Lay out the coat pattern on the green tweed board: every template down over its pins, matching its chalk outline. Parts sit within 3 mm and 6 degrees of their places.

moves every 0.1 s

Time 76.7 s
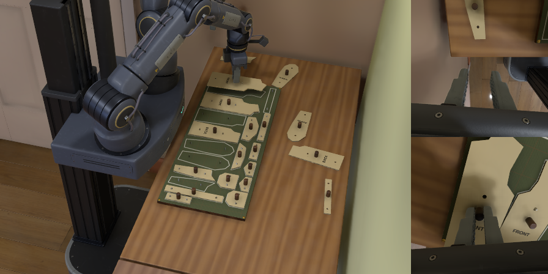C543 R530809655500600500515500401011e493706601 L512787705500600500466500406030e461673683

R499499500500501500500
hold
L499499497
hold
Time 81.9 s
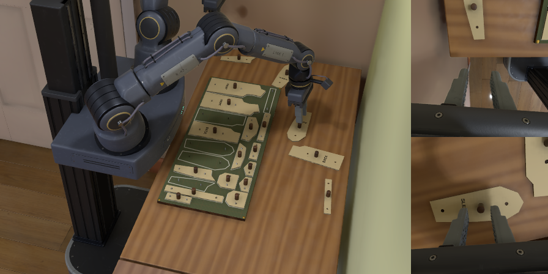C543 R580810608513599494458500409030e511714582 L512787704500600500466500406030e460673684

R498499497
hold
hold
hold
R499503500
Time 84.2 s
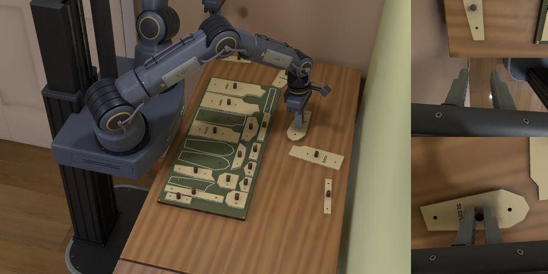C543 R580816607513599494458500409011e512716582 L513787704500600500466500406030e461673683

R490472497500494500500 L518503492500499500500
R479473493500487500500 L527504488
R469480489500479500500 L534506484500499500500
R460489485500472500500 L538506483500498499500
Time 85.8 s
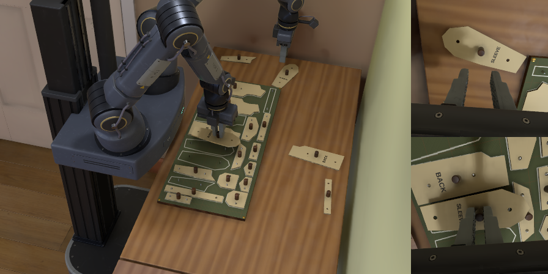C543 R512807584505599513594499465011e488681542 L574805679499600500474500404030e525690655

R485506495500490501500 L510517496
R492504498 L504511498
R497502499500499500500 L501505499
hold
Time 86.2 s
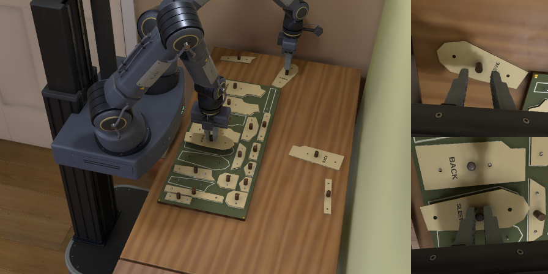C543 R508808583503599513597500474011e488682541 L577810678499600500474500403030e529694654

L499500500
hold
hold
R499502500 L499502500
R498505500 L498506500
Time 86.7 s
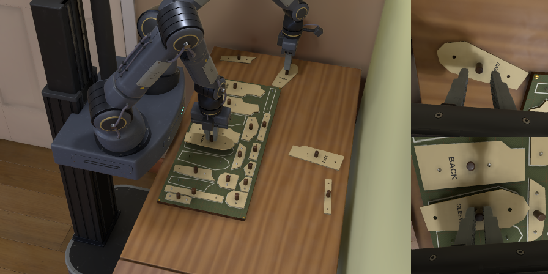C543 R509809583503599513596500474011e489682541 L577811678500600500474500403030e529694654

R498508500 L499510500
R498510499499499500500 L499511500
R499510499 L499511500e507508497
R499509500500500500500 L499510500
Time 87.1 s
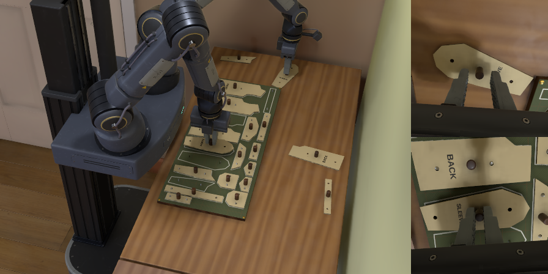C543 R508813583503599512597500474011e492684545 L577815678499600500474500403030e532697654

R499506500 L499507499
R499504499 L499504500
hold
hold
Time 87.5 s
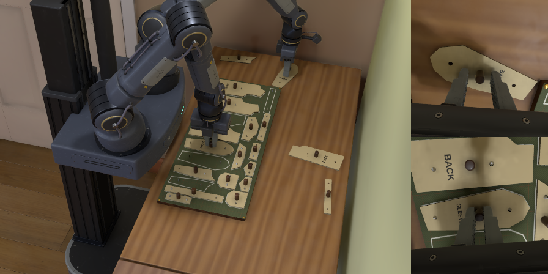C543 R508815583503599513597500474011e493685547 L577818678500600500474500403030e533698654

hold
hold
hold
R499501500
hold
hold
R499500500
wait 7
R499499499500500500519 L499499499500499499470
hold
R499500500 L499499499500500500500
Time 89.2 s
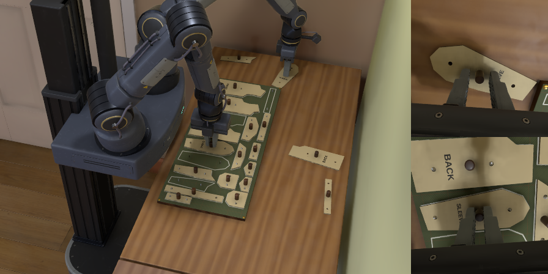C543 R508815583503599513597500474011e493685546 L577818678500600500475500403019e533698654

hold
hold
hold
hold
R499497499 L499496500
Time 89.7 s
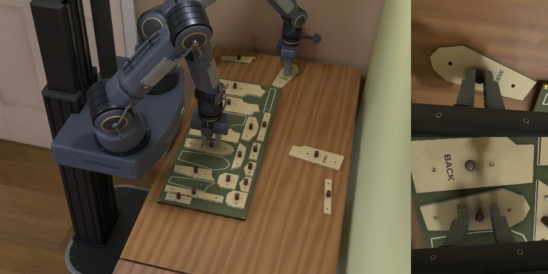C543 R508815583503599513597500474030e493685547 L577818678500600500474500403011e533698654

R499493499 L499490500
R498486497 L497481497500501500500
R498479495500501500500 L494473493500502500500
R497478489500503500500 L488472483500505500500
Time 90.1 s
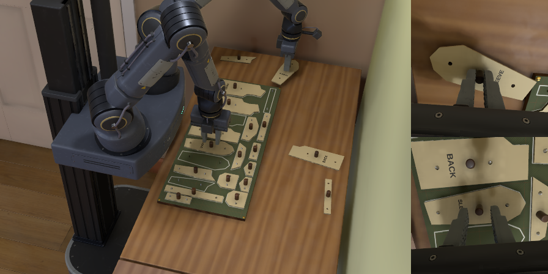C543 R508810582503599512596500474030e489682542 L576811677500600500473500404011e529694654

R496480482499505500500 L481476472500509500500
R495485474499508500500 L474485461500514500500
R495489468499509501500 L468493452500517500500
R494493465498510501500 L465498447500518500500
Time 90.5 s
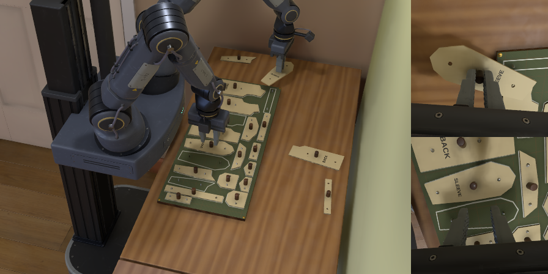C543 R507803572504599511593500464030e479678532 L566805662500600500456500410011e519684649

R494494463498510501500 L463500445500518500500e479486476
R494494463498511500500 L462500445500519500500
R494494463498511500500 L462499445500519500500
R494493463498511501500 L463499444500519500500
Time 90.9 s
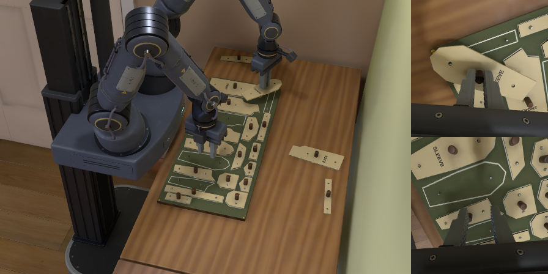C543 R505801557505600508587500450030e470676525 L551805639500600500434500425011e510679639

R494493463498510501500 L463499445500519501500
R494494464499510501500 L463500445500519501500
R494494464499510501500 L463499445500519500500
R494494463498511501500 L462499445500519500500
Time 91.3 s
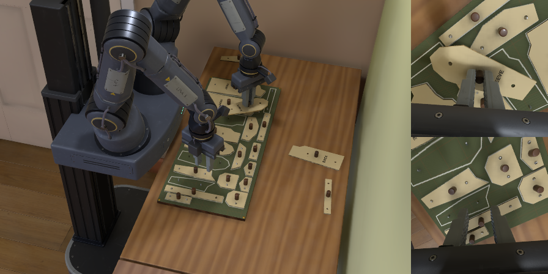C543 R503798541504600506578501438030e460675520 L536805616500600501416501446011e501677628

R494493464498511501500 L463499446500518500500e477500471
R495493464498511501500 L463500445499519501500e477502470
R495493464498510501500 L464500445499519501500e477504472
R494494465498510501500 L464501446500518500500e479506474
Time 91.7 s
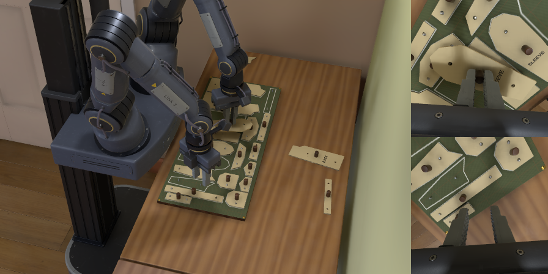C543 R501796526503600503568500427030e452674519 L521805593500600501404500470011e491677616

R494493464498511502500 L463502446500518500500e479507474
R494494465499510502500 L467503452499517500500e483509476
R495494466499510501500 L473505460499514501500e487510478
R495494471499509501500 L480506470499511500500e491509482
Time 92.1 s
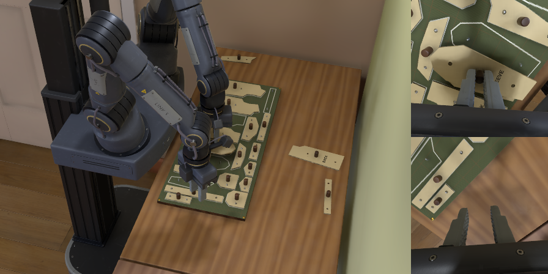C543 R498793511501600501556501417030e449674518 L508806572500600501400500494011e483681605

R497495478499506501500 L488506483500506500500
R498497486499504501500 L494504492500503500500
R498498493 L498502498
R499499498499501500500
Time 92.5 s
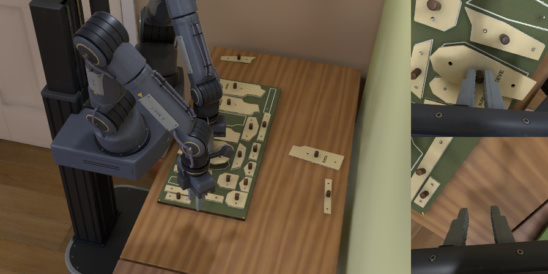C543 R497792504500600501550501414030e448674517 L505808567500600501400500500011e482683601

hold
hold
R499499502
hold
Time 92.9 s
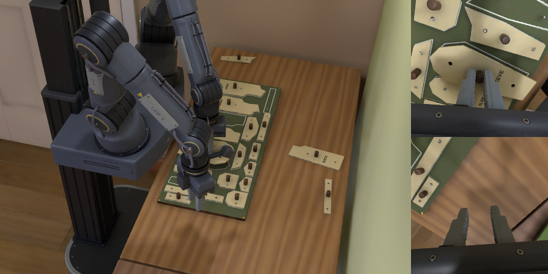C543 R497792504500600500550500413030e448674517 L505808567500600501400500500011e482683601

hold
L499500503
hold
hold
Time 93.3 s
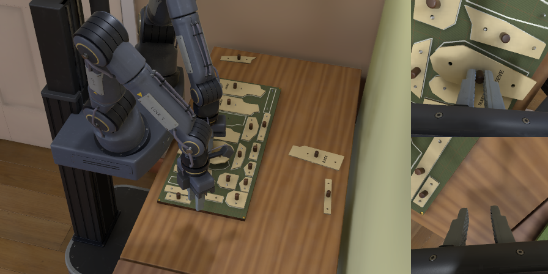C543 R497792504500600500550500413030e448674517 L505809568500600501400500500011e482683602

L500499501
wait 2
L500502501
L500505501
L500508501
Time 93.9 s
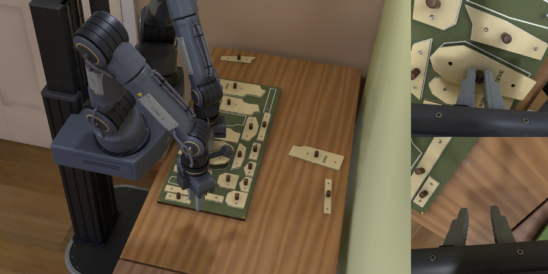C543 R497792504500600500550500413030e448674517 L505810568500600502400500500011e483684601

L499510501
L499510501
L499509501
L500506501
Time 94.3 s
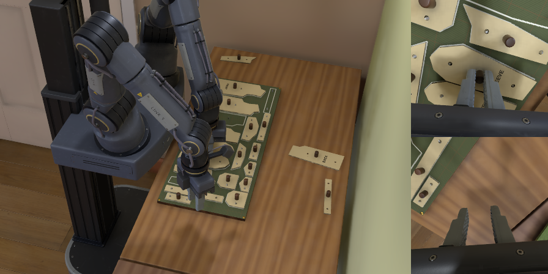C543 R497792504500600500550500413030e448674517 L505814568500600501400500500011e484686598

L500503501
hold
L499500501
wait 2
L500500501500500500519
hold
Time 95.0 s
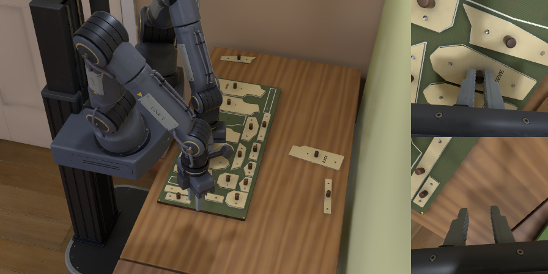C543 R497792504500600500550500413030e448674517 L505815568500600501400500500011e485687598

hold
hold
L499499501
hold
hold
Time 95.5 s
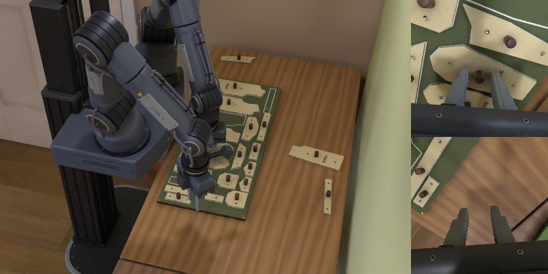C543 R497792504500600500550500413030e448674517 L505815568500600501400500500030e485687598

L499495501
L500490501
L504483502500501500500
L509479502500502500500
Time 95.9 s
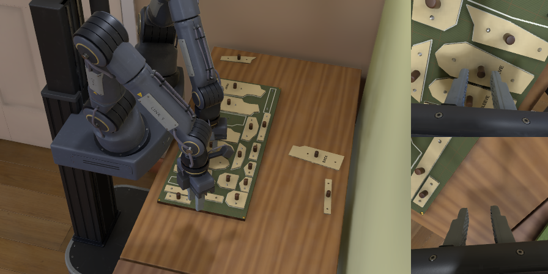C543 R497792504500600500550500413030e448674517 L506810568500600501400500501030e484685600

L521480503501504500500
L533484504502507500500
L547490505503510500500
L555496506503512499500
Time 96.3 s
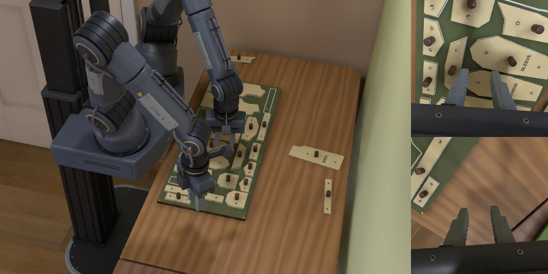C543 R497792504500600500550500413030e448674517 L521804569500600505401500512030e491683605

L559500506503512499500e532514500
L560499506503512499500e531516499
L561499506503513499500
L561499506503513499500
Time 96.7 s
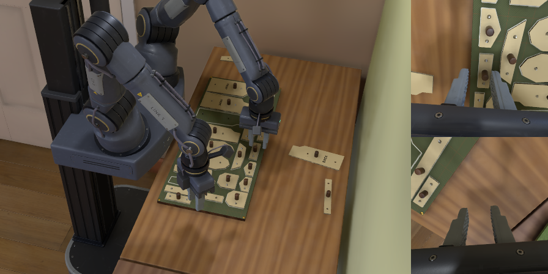C543 R497792504500600500550500413030e448674517 L546805571502600509405500530030e504689605

L561500506503513498500
L561500506503512498500
L560502506503512498500
L559504506503512498500
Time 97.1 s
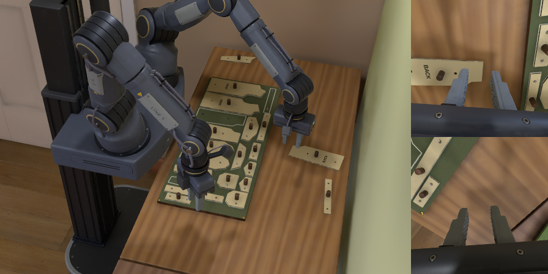C543 R497792504500600500550500413030e448674517 L572805574506599513411499546030e518699607

L552506506502511498500
L542508505501509498500e520527498
L530509503501507498500
L517508502
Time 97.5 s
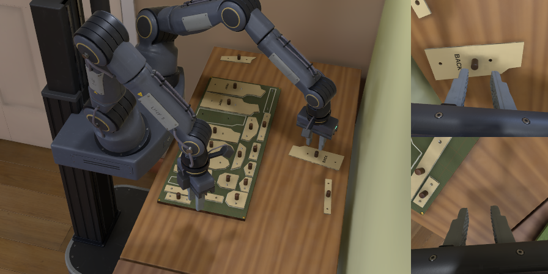C543 R497792504500600500550500413030e448674517 L588809575509599514418499557030e526710606

L507505501500502499500
L502502501
hold
L499500501
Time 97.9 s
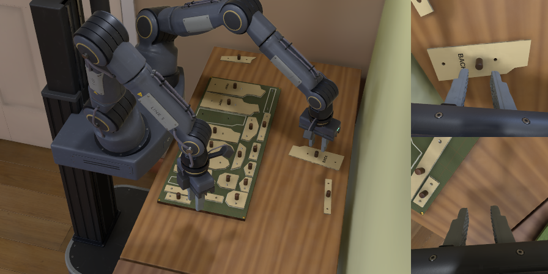C543 R497792504500600500550500413030e448674517 L589810575510598514418500557030e528712606

hold
hold
L500503501
L500508501
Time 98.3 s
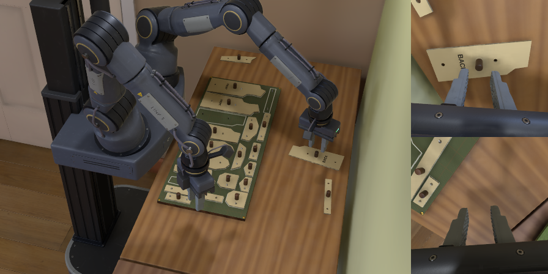C543 R497792504500600500550500413030e448674517 L589811575510598514418500557030e528713606

L500514501
L500515501
L500513501
L500509501
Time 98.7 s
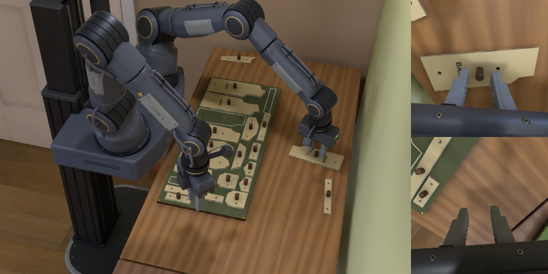C543 R497792504500600500550500413030e448674517 L589817575510598514418500557030e529716605

L499504501
hold
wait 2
L499499502500500500470
hold
